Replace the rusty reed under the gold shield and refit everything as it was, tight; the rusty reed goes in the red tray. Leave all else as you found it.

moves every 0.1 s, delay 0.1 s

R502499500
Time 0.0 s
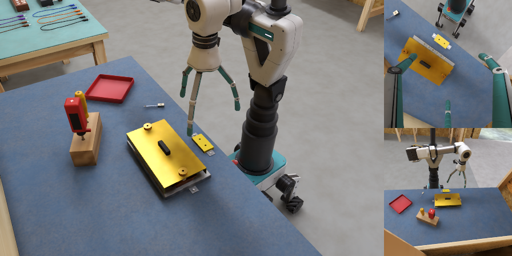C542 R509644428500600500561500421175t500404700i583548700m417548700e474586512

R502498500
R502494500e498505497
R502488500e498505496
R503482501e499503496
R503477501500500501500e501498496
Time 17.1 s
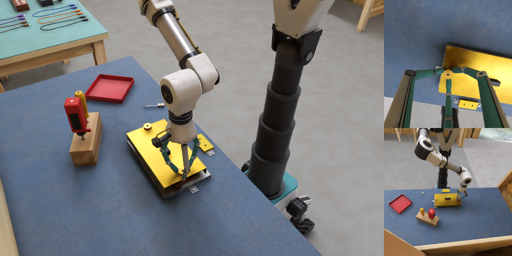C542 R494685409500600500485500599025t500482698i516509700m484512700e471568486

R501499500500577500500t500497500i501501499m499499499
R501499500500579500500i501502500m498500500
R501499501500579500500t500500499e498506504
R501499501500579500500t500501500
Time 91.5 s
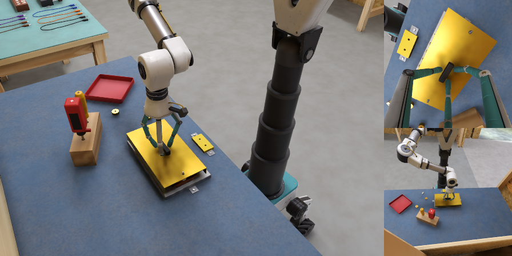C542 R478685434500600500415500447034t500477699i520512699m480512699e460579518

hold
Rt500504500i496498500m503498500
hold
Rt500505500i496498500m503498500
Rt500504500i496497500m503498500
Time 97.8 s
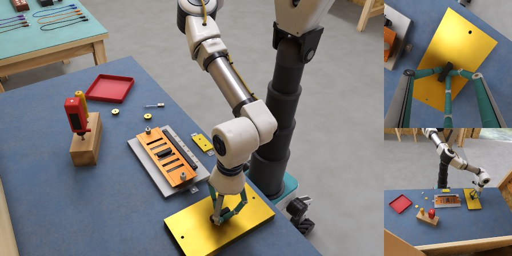C542 R521692375498600503554503416013t500477699i505505700m493505699e505587458

R501488501t500492500i511505500m489506500
R501481501i514507500m489506501
R496473506t500497500i511505500
R489468515500500499500t500502500e471477512
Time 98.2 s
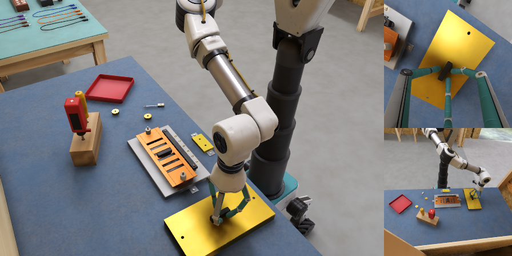C542 R521689375498600503554503416032t500470700i515510700m483510699e504585458

R477469529499500499500t500504500
R465476543t500504500
R457483554499500499500t500504500
R453488560t500503500e441483556
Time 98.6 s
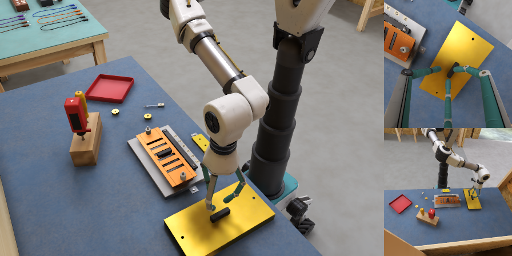C542 R516680382498600502554502416035t500474700i520512700m481512700e492578465

R453492560499500499500
R455498558
R464506547499500499500
R477515531
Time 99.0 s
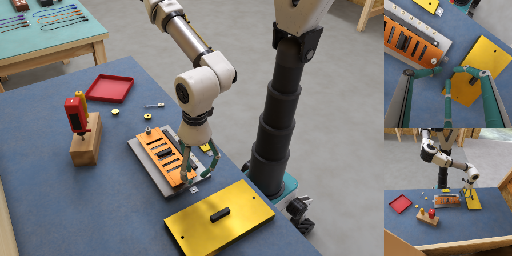C542 R500677401499600500554500416033t500477700i520512700m481512700e474573484

R490518515
R498513505
hold
hold
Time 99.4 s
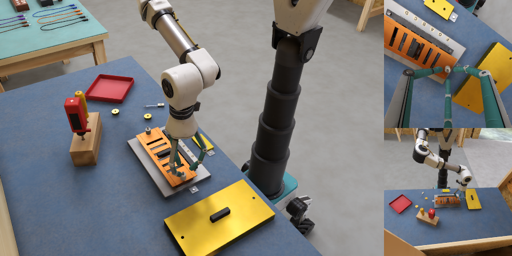C542 R494682409500600499554499416033t500477700i520512700m481511700e469576491

hold
hold
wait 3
R501502500t500502499i498499499m503498499
R500506500t500506498i492495497m509495497
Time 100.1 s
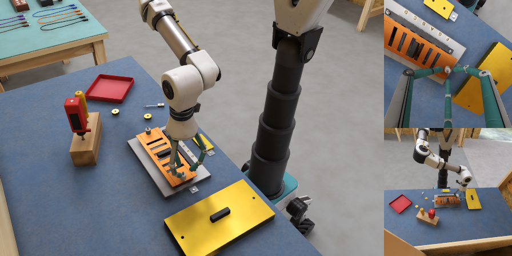C542 R495683409500600499554500416033t500477700i520512700m481511700e470576491

R500510501501500500500t500501500i499499500m502499499
R501512501t500504499i494497499m506497498
R501515501t500499501i502501501m496502501
R501516500t500502500i497498500m502498500
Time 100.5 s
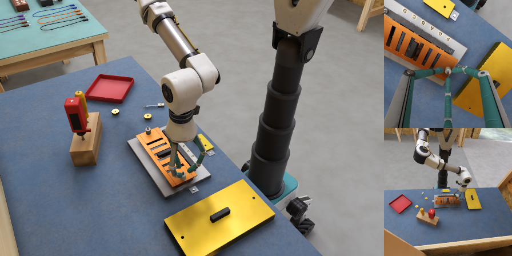C542 R494685409500600500554500416023t500480698i515509698m486508698e470577491

R501513500t500498501i504502501m495502502
hold
Ri503502501
Rm499501500
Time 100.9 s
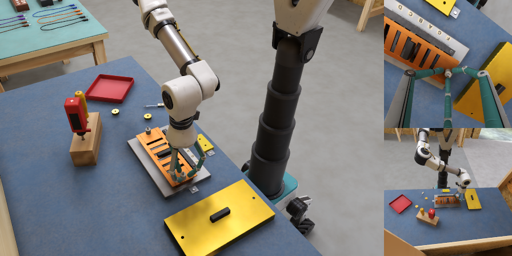C542 R494690410500600500554500416026t500480699i517510699m483509699e471580490

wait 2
Rt500504500i496497500m504498500
hold
Rt500504500i496497500m504498500
Rt500504500i495498500m504498500
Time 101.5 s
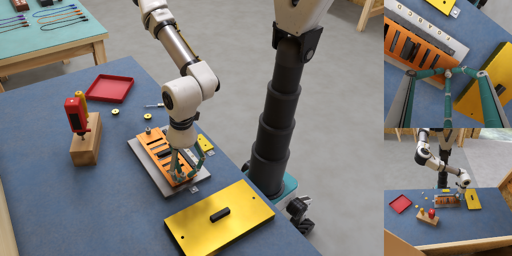C542 R494690410500600500554500416021t500483699i515508700m485509699e471580490

Rt500504500i495498500m504498500
Rt500504500i495498500m504498500
Rt500502499i496498498m504498498
Rt500506498i491495496m509495496
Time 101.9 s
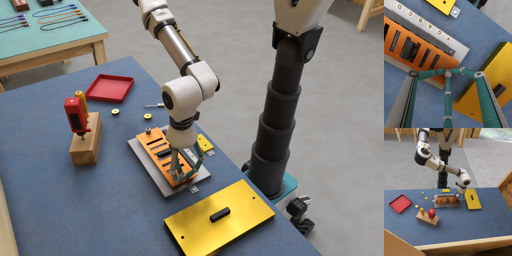C542 R494690410500600500554500416014t500486700i511507700m488507700e471580490

Rt500507497i489494495m511494495
Ri490494496m510494496
R502496500
R501491500
